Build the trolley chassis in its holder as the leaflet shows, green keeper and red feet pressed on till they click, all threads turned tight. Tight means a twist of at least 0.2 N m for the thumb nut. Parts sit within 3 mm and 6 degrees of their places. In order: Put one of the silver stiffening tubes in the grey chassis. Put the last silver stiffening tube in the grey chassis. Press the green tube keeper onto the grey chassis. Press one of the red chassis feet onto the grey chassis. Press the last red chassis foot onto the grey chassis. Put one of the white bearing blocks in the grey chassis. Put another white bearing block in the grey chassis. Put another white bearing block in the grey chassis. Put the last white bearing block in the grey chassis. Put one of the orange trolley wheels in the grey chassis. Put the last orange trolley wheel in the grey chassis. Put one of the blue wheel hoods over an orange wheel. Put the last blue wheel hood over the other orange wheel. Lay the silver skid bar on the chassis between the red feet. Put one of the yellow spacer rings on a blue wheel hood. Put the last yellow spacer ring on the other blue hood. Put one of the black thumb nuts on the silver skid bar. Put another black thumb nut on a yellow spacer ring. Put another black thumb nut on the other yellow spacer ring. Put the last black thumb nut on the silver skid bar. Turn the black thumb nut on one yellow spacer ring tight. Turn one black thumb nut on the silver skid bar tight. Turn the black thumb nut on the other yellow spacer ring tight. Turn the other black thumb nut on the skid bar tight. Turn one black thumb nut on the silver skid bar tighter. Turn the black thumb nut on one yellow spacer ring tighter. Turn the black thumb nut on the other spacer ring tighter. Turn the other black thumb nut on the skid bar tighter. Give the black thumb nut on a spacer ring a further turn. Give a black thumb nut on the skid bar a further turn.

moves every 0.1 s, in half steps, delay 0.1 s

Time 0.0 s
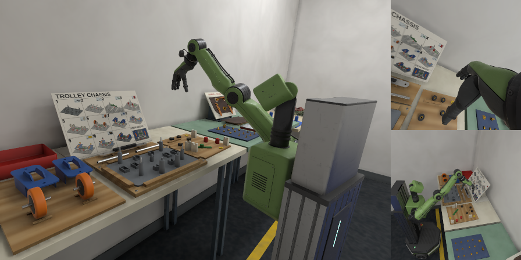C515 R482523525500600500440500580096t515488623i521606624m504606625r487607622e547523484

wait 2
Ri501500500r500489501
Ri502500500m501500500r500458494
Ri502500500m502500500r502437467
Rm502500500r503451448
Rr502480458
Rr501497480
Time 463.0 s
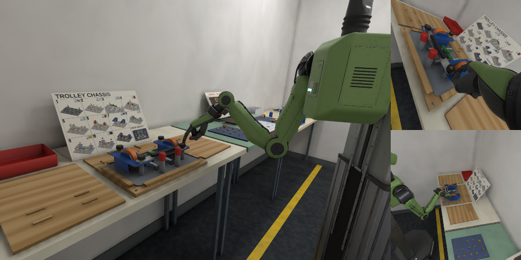C515 R507575474501600502400501509000t533578594i529610622m505540564r490537559e587571465

R494444517501506503500
R488456545504516501500
R480478567504522499500
R483492566503522497500
R489496549503518499500
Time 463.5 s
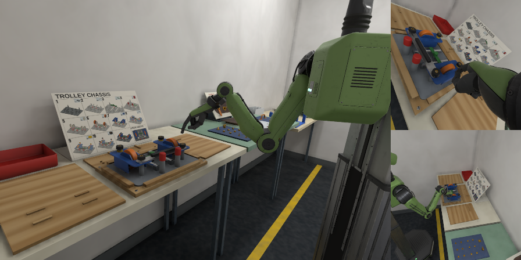C515 R504566486501600505403500524000t533578594i529610622m505540564r490537559e580567476

R495498526
hold
hold
R500500500500500500500
hold
B500500507
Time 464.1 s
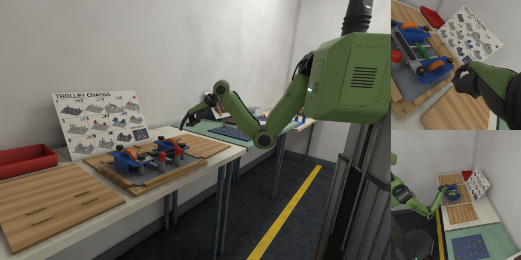C515 R503565489501600506404500528000t533578594i529610622m505540564r490537559e579566479

R500500500 B500500520
B500500535
R499502497 B500500547
R497500497 B500500558
B500500566
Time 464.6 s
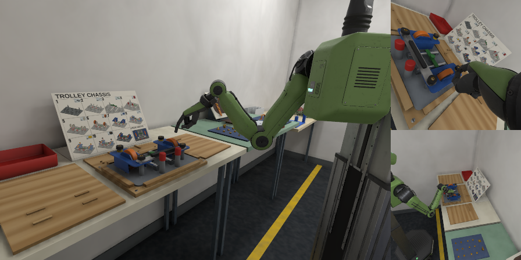C515 R496566474501600506401500516000t533578594i529610622m505540564r490537559e571566471

B500500571
B500500573
B500500572
B500500568
B500500562
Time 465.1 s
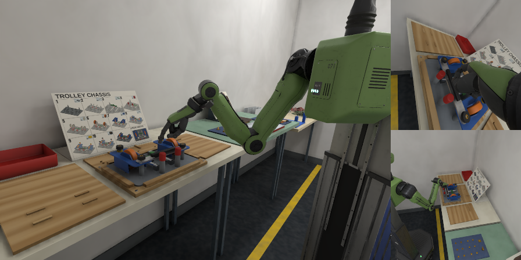C515 R485565434499600506401500487000t533578594i529610622m505540564r490537559e559566455

B500500553
B500500542
B500500528
R501500502 B500500514
hold
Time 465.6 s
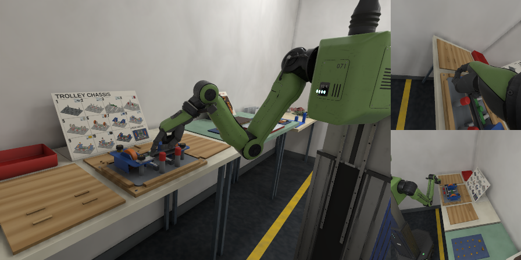C515 R484565414498600506404500473000t533578594i529610622m505540564r490537559e554566445

R501500502
hold
hold
R497500502500502500500
R476498522502510499500
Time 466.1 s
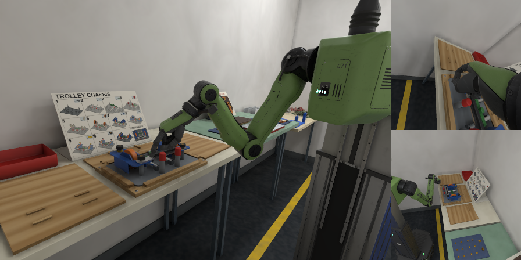C515 R484565415498600506404500473000t533578594i529610622m505540564r490537559e554566446

R452494543503520500500
R435494560503530500500
R425492570503534500500
R423490574501536502500
R426488574498538501500
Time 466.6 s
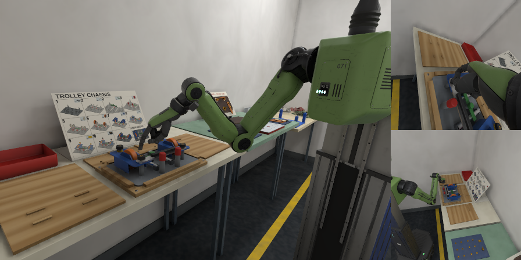C515 R469564429500600508400501497000t533578594i529610622m505540564r490537559e542559456

R429488577497538502500
R432490578497538505500
R440508569494532505500
R453526553494526505500
R477540532497514502500
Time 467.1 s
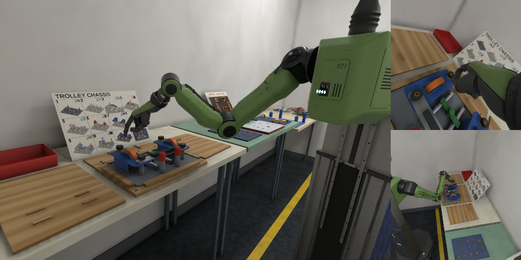C515 R451564448500600504405499530000t533578594i529610622m505540564r490537559e534550464

R493540511
R501526504
hold
hold
hold
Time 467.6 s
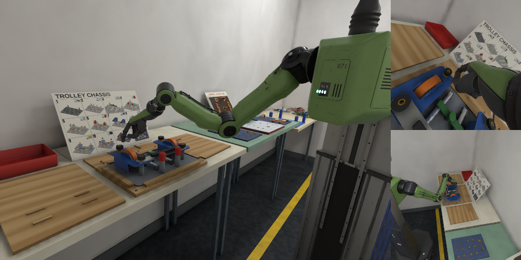C515 R449570451500600503406499534000t533578594i529610622m505540564r490537559e536552465

hold
hold
hold
R500498497
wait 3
R500512497498500501500
R501522494497500500500
R500526497
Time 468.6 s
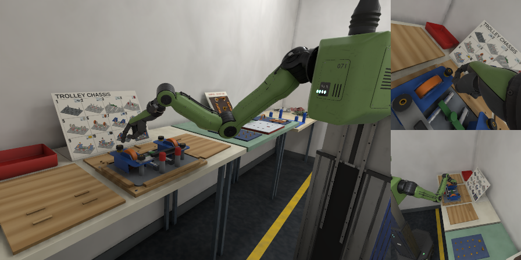C515 R449572450500600502406499534000t533578594i529610622m505540564r490537559e536553465

R503522498
R513512484497496500500
R519502469497494500500
R510498464497492500500i501500500
R493498459497492500500
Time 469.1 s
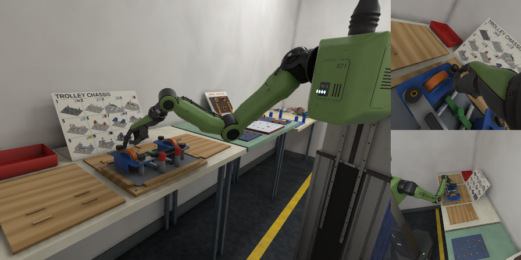C515 R451575446500600500405500531000t533578594i525609622m505540564r490537559e539555463

R472500466497492500500i503501499
R459500481i504502499
R460502504i504506497
R469502522501504502500
R489498534503506500500i500501500
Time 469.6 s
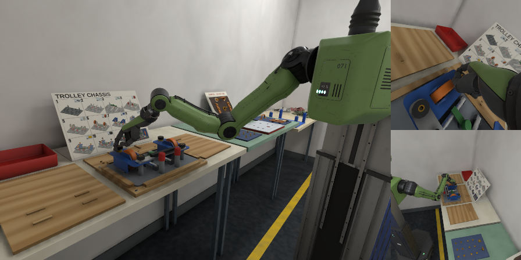C515 R443576444500600499404501529000t533578594i532610621m505540564r490537559e533551459

R509498537504508502500i498500500
R527500527
R538502516503504500500i496497502
R540500496i496497502
R535498477499498498500i498494503
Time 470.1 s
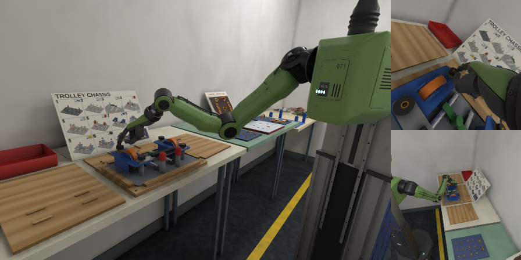C515 R449576449500600501405499532000t533578594i527617618m505540564r490537559e537554464

R517500463496494498500i500491504
R496500457496490498500i501490504
R476500463497490500500i503494502
R461500477i504498500
R460502501i504500500
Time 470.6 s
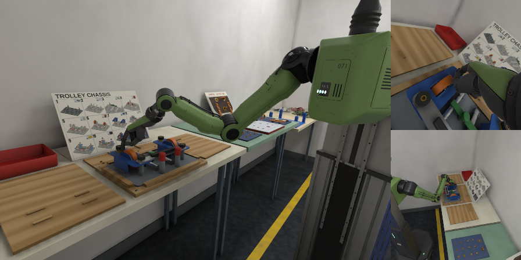C515 R446575441500600498404501527000t533578594i526601624m505540564r490537559e535553459

R468502521501502502500i504502499
R487502536503506500500i503509497
R507502541503510500500i501511497
R525500534503508500500i498508498
R539498523503506500500i494502500
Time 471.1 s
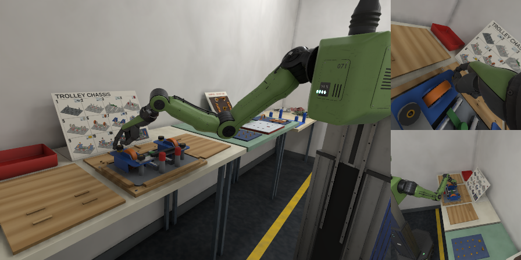C515 R444576447500600501405500531000t533578594i536616619m505540564r490537559e535552462

R544498501500502500500i493498501
R541500480499498498500i495493504
R521500465496494498500i499491504
R496500457496492498500i501490505
R474502462496490498500i504492503
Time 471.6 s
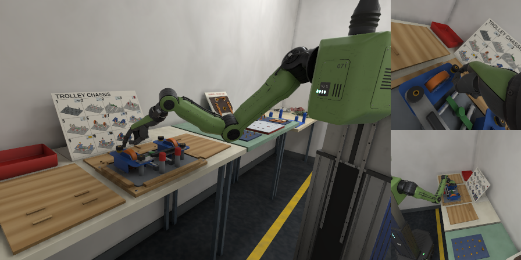C515 R451575445500600499405500531000t533578594i518613620m505540564r490537559e538555463

R461504470i509493503
R456506487500494500500i512499501
R458506505502498499500i510506499
R478504527503504500500i507511497
R502502542503508500500i504512497
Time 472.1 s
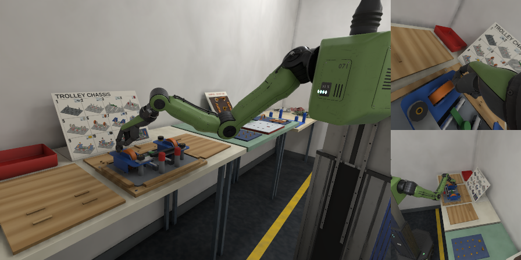C515 R443576443500600499404500529000t533578594i532596625m505540564r490537559e533551460

R525500539503508500500i501511497
R540500527503506500500i496509497
R544498511i491504499
R542496495499502498500i488501501
R526496482497498500500i486492506
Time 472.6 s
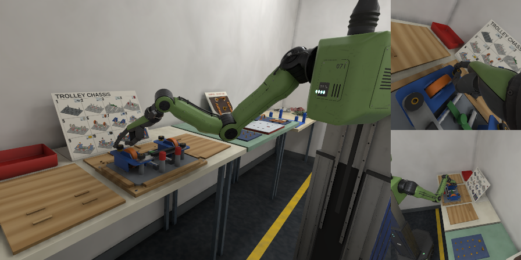C515 R450575445500600501405500530000t533578594i536624613m505540564r490537559e538554463

R507502474496496498500i488488508
R478506476496496498500i493488506
R465508482497498497500i496488506
R476510486499498496500i499488505
Ri503492503
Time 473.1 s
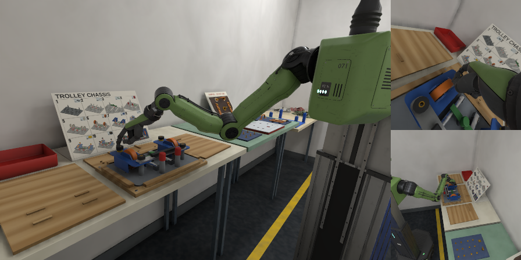C515 R446574442498600498404499528000t533578594i522611621m505540564r490537559e535552460

Ri505493503
hold
R498518491i506494502
R487518500501500494500i507494502
R477518513502502493500
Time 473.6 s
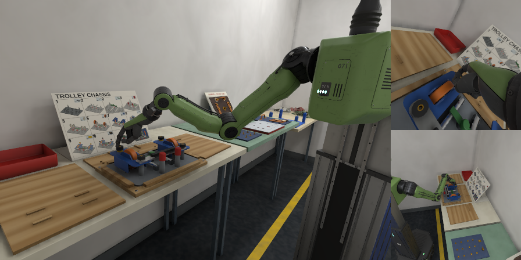C515 R445573443497600498404498528000t533578594i525606622m505540564r490537559e535552460

R486520524502504493500
R502522529504506492500i504499500
R523520525502506493500i501500500
R538518516502506493500i501501500
R540516499501502492500i498499501
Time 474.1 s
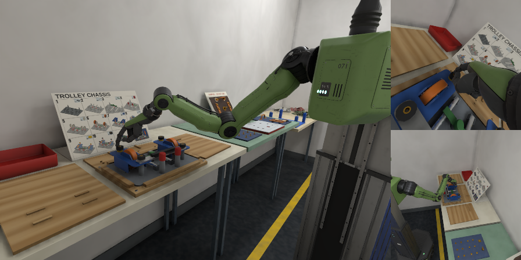C515 R447574448497600501405497532000t533578594i536612620m505540564r490537559e537553464

R535512483499498493500i496495502
R519512469498496494500i495493503
R500510464497494493500i496490504
R479510468497494493500i496491504
R465512479498494494500i498490504
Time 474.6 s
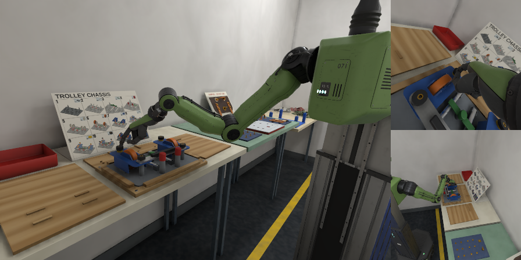C515 R448574443498600498404499529000t533578594i525611621m505540564r490537559e537554461

R463514496501498494500i501490503
R468518511501502494500i501493502
R483520524503504495500i502496501
R504524530505506493500i503499501
R523524525504506492500i502500500
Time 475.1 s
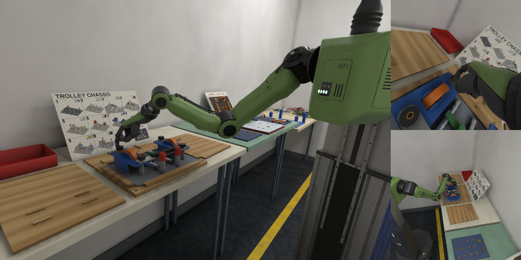C515 R443573446496600500405496530000t533578594i529602623m505540564r490537559e534551462

R537522517503506490500i500501500
R538516500501504492500i498501500
R536512484499500493500i497496502
R520510471498496494500i496494503
R500510464497494493500i496493503
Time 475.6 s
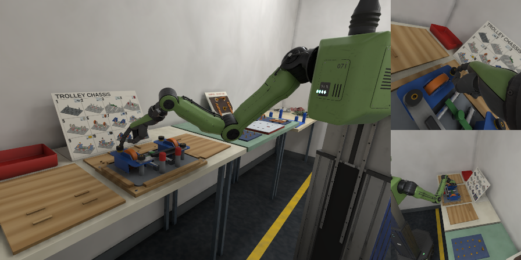C515 R451574445498600500405498530000t533578594i530616619m505540564r490537559e539555464

R478510469498494494500i498492504
R465512479498494494500i501490504
R463514496501498494500i501491504
R469518512501502494500i502493502
R484520525502506493500i502496501
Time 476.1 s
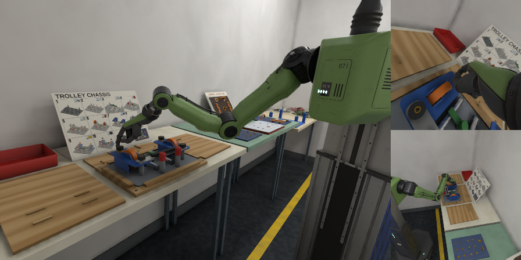C515 R444573444497600499404498529000t533578594i525603624m505540564r490537559e534551460

R502522532502506493500i503501499
R523524525503506495500i502502499
R538520516502506493500i500501500
R540516502501502492500i499499501
R533512484499498493500i497495502
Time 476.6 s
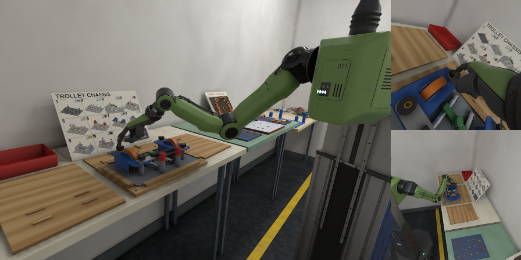C515 R449574447497600501405497531000t533578594i532615619m505540564r490537559e538554465

R519512469497496492500i497493503
R500510464497494493500i497492503
R479510468498494494500
R467510478498494494500i501490504
R463514496501498494500i502491504
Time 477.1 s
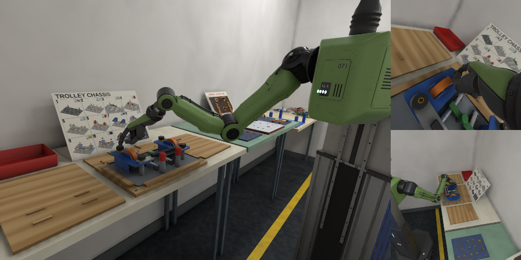C515 R447574442498600498404499528000t533578594i525610621m505540564r490537559e536553460

R469516512501502494500i502493503
R484520525502506493500i503497501
R502522532503506495500i503497501
R524520530503506495500i501499500
R537520524504508492500i499500500
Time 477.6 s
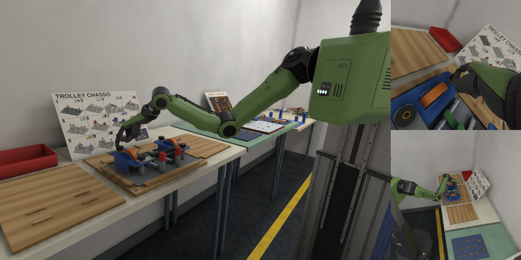C515 R445574448496600501405496531000t533578594i533606623m505540564r490537559e535552463

R531518516i498500500
Ri497496502
R507512505501502494500i496494503
Ri494493503
R504512505
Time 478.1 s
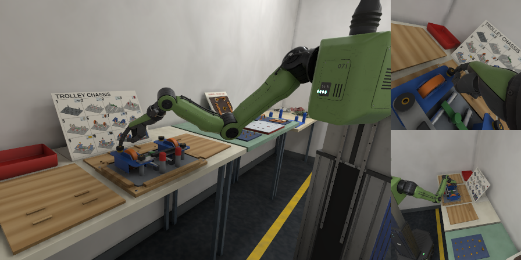C515 R448574449497600501406497533000t533578594i534613620m505540564r490537559e538554465

Ri493492503
R504512505i492492503
Ri492491503
Ri492491503
R502506499i497498501
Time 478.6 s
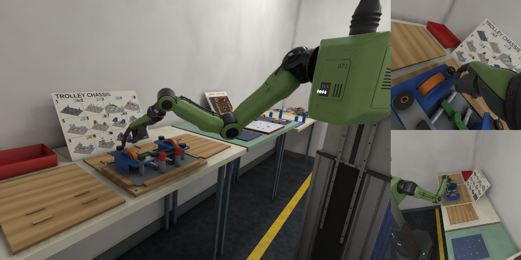C515 R449576450499600502406499533000t533578594i525604623m505540564r490537559e538554466

R512500483499498498500i502504499
R521498468497494497500i504505498
R511498463496492498500i503504499
R493498462496492501500i503502499
R475500472497494500500i503503499
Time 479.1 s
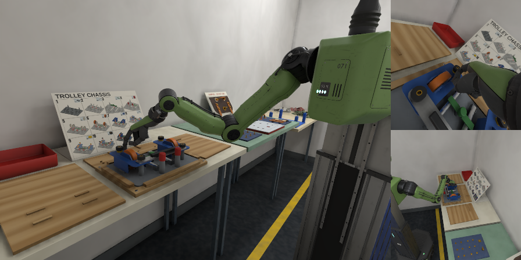C515 R451576443500600499404501529000t533578594i527606623m505540564r490537559e538555462

R460500486499496498500i503504498
R461500506500500500500i502506498
R470500524501504502500i500502500
R489500534504506502500i499500500
R507500535504506502500
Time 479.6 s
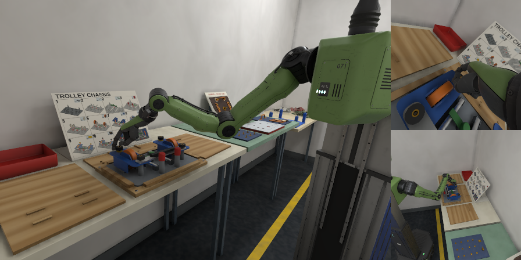C515 R443576445500600500404501529000t533578594i531612621m505540564r490537559e533551460

R527500527503506500500i498497501
R540502514503506500500i497496502
R542500495500502500500i497495502
R535500477499496498500
R515500465497492500500i501493503
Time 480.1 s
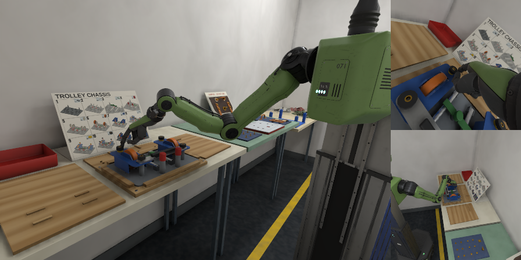C515 R451576447500600500405500532000t533578594i525613620m505540564r490537559e538555464

R495500458496492498500i501494503
R474500464496492498500i505496501
R461502480i503499500
R461500503500498500500i504505498
R469500522501502502500i502503499
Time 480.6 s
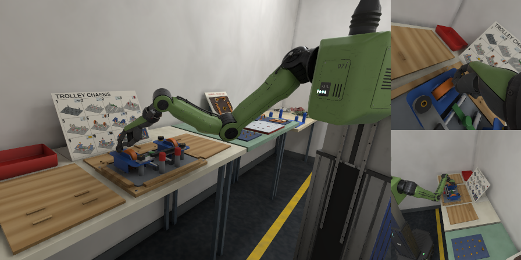C515 R445576442501600499404501527000t533578594i529604623m505540564r490537559e534552459

R487500536504506502500i501504499
R507500538503508500500i499504499
R527500530503508500500i499504499
R541500516i497499500
R544500498i496497502
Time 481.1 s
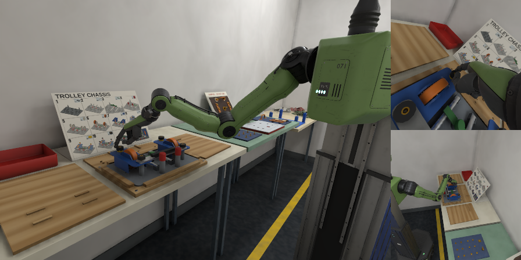C515 R446576448500600501405500532000t533578594i533619617m505540564r490537559e536553464

R538500480499498498500i496496502
R521500465497494500500i497491504
R502502458496492498500i500487507
R479506468497492497500i500487506
R465508482i501488505
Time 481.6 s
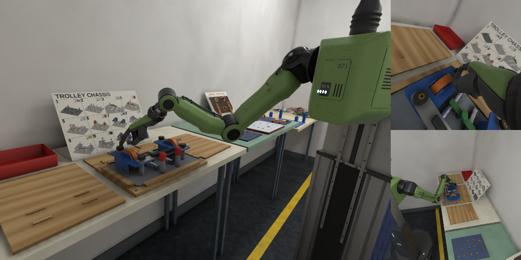C515 R449574443499600499404499528000t533578594i525615619m505540564r490537559e537554461

R463512499i501486504
R469516512502502496500i502490503
R484518525503506495500i503495502
R503522533505508493500i503500501
R525522534504508492500
